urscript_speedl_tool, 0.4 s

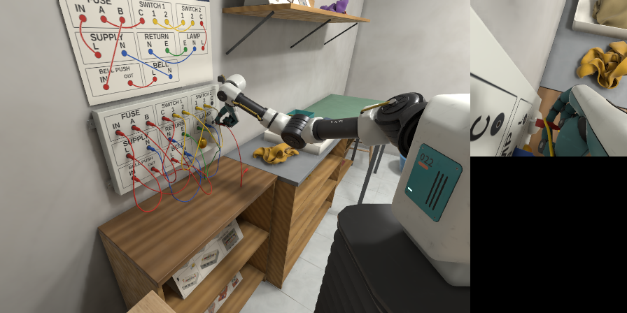R -76 377 1023, -64 76 -3, 56 50 66, 1, tips 18 34 107, 19 56 108, 6 45 66, -10 42 59, -21 40 53. Base. Camera 1404, 0 47 88, 100 0 0

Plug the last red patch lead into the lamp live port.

speedl(in_tool([0.015, -0.005, 0.010, -0.01, 0.00, 0.03]), a=5)
rq_move(254)
set_thumb([0.000, 0.000, 0.000])
set_index([0.000, 0.000, 0.000])
set_middle([0.000, 0.000, 0.000])
set_ring([0.000, 0.000, 0.003])
set_little([0.000, 0.000, 0.000])
set_base([0.000, 0.000, 0.000])
